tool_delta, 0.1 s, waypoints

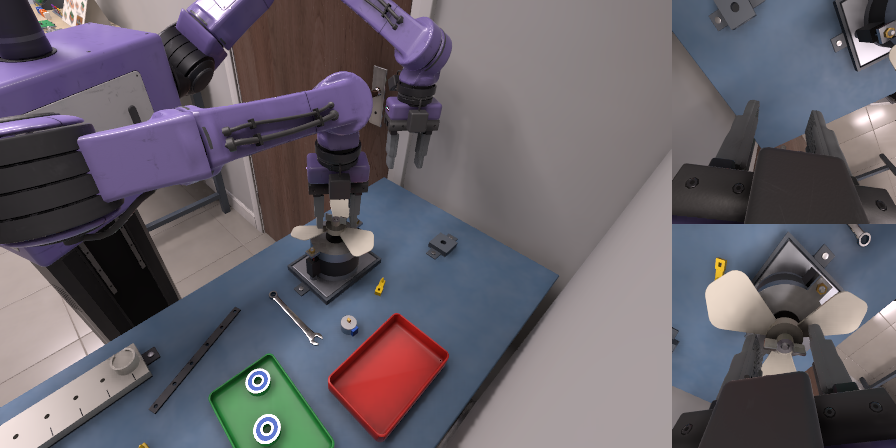R 6 410 458, 0 100 0, -100 0 -9, 49. L 147 382 607, -1 99 -10, -100 -2 -9, 49. Base. Camera 544, 1 68 73, 100 -1 0

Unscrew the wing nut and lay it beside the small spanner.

R498500500500500631500 L498487494503489494500 B500500500
